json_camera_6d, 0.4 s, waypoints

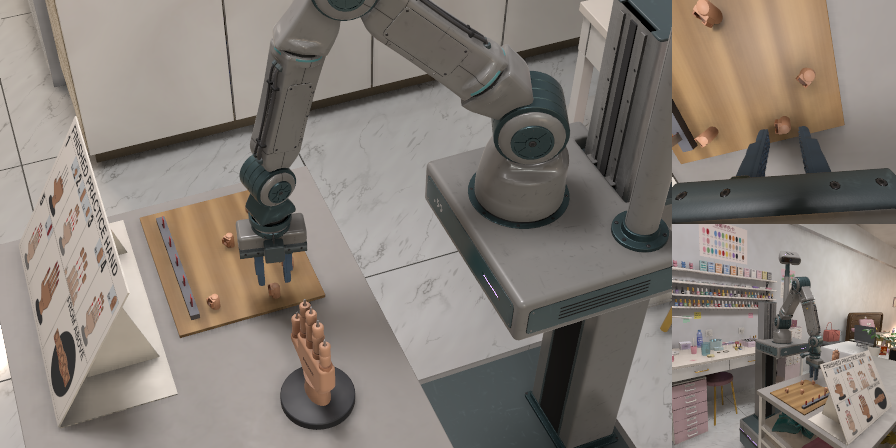R -105 87 1900, 1 71 71, 99 -12 11, 33. Base. Camera 1470, -1 -70 -71
{"arm": {"position": [-0.105, 0.087, 1.900], "rotation": [-0.166, -0.695, 0.699, 0.986, -0.121, 0.114], "gripper": 0.033}, "base": [0.000, 0.000, 0.000]}

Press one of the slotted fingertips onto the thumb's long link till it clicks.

{"arm": {"position": [-0.106, 0.110, 1.923], "rotation": [-0.166, -0.695, 0.699, 0.986, -0.121, 0.114], "gripper": 0.033}, "base": [0.000, 0.000, 0.000]}
